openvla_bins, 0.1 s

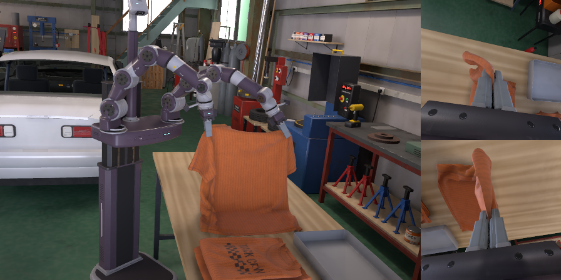R -8 -30 1796, 10 94 33, -23 -31 92, 7. L 369 -25 1891, 51 84 19, 19 10 -98, 7. Base. Camera 1654, 7 -96 -27

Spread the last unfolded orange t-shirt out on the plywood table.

129 129 124 128 128 128 11 129 129 124 128 128 128 13 124 131 128
